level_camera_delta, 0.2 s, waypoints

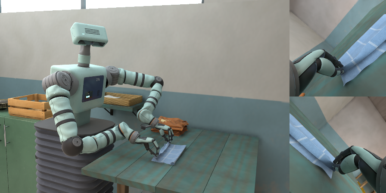R 67 493 1257, 49 85 -21, 78 -53 -32, 0, tips 13 36 103, 18 47 104, 3 45 104. L 152 493 1465, 36 93 -12, -88 38 29, 0, tips 13 -32 105, 19 -43 106, 4 -42 105. Base. Camera 1324, 0 16 99, 100 -3 0

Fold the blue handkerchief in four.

R501504499500500500501t500502499i500498500m500500500 L499504501t501490497i499507497m500503499 B500500500
